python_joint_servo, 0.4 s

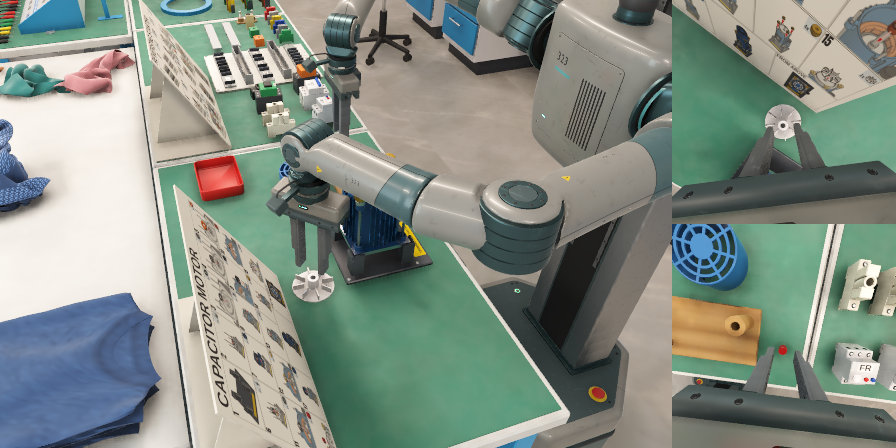R joints 114 69 -124 124 91 -76 52, 472 -392 867, 0 0 -100, 0 -100 0, 36. L joints 91 18 -93 79 91 -87 -74, 684 61 885, 0 0 -100, 71 -71 1, 36. Torso joints 637. Base. Camera 877 769 1621, -24 -71 -66, -95 32 0
right.servo_j([1.993, 1.203, -2.163, 2.158, 1.588, -1.323, 0.906])
right.gripper.move(0.036)
left.servo_j([1.590, 0.318, -1.618, 1.383, 1.593, -1.525, -1.294])
left.gripper.move(0.036)
torso.move(0.637)
base.move(0.000, 0.000, 0.000)

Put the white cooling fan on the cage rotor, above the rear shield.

right.servo_j([1.993, 1.200, -2.161, 2.161, 1.588, -1.323, 0.914])
left.servo_j([1.590, 0.321, -1.618, 1.388, 1.593, -1.525, -1.292])
